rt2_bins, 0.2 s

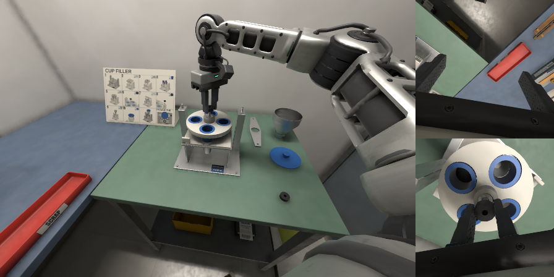R 520 -198 234, 0 0 -100, -34 94 0, 28. L 287 184 475, 0 0 -100, 0 100 0, 110. Base. Head -22 40. Camera 119 -31 458, 71 -28 -64, -37 -93 0

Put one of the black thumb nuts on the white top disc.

0 128 128 126 128 128 128 204 128 128 128 128 128 128 0 128 128 128 128 128
